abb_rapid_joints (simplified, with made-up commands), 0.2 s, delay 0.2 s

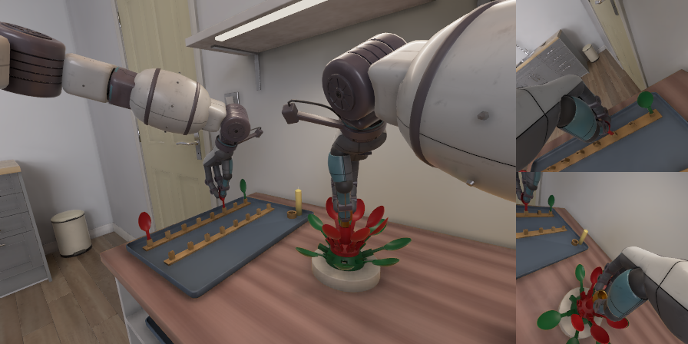R joints 99 28 -68 101 49 -76 43, 785 52 138, 1 1 -100, 91 42 1, 17, tips 22 38 153, 34 75 154, 8 76 154. L joints 131 46 -123 77 73 -89 125, 829 497 82, 0 -1 -100, 5 -100 1, 0, tips 22 -50 152, 34 -63 155, 8 -63 154. Torso joints 416. Base. Camera 348 -147 323, 70 68 -23, 68 -73 -7
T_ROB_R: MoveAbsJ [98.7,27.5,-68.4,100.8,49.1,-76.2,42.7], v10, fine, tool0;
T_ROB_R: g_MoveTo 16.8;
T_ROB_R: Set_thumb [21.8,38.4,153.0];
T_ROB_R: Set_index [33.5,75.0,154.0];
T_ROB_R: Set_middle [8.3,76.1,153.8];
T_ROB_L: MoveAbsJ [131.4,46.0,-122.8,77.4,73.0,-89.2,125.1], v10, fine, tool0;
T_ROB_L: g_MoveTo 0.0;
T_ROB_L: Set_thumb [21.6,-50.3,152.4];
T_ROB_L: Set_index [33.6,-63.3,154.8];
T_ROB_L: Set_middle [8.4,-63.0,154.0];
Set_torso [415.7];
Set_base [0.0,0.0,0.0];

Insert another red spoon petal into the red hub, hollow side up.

T_ROB_R: MoveAbsJ [98.2,27.5,-68.7,100.5,49.0,-75.9,42.6], v20, fine, tool0;
T_ROB_R: g_MoveTo 1.9;
T_ROB_R: Set_thumb [24.3,57.9,147.2];
T_ROB_R: Set_index [32.5,66.2,151.3];
T_ROB_R: Set_middle [8.2,69.3,151.1];
T_ROB_L: MoveAbsJ [134.7,46.5,-122.6,78.6,75.0,-91.2,123.7], v150, fine, tool0;
T_ROB_L: Set_thumb [24.8,-73.1,142.7];
T_ROB_L: Set_index [30.1,-51.7,149.2];
T_ROB_L: Set_middle [7.4,-51.7,148.0];
Set_torso [416.6];
